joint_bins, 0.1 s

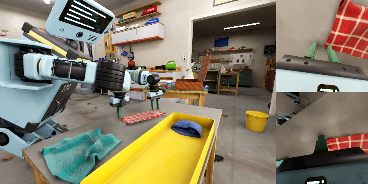R joints 117 23 -100 114 81 -76 -31, 403 -35 14, -5 8 -100, 84 55 0, 0. L joints 115 11 -92 57 83 -78 -15, 656 83 15, 7 -3 -100, -88 -47 -5, 36. Torso joints 295. Base. Camera 449 -815 302, 9 98 -18, 100 -9 -2

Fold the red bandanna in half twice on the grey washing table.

128 128 128 128 128 128 128 0 128 127 128 124 128 128 125 84 128 128 128 128
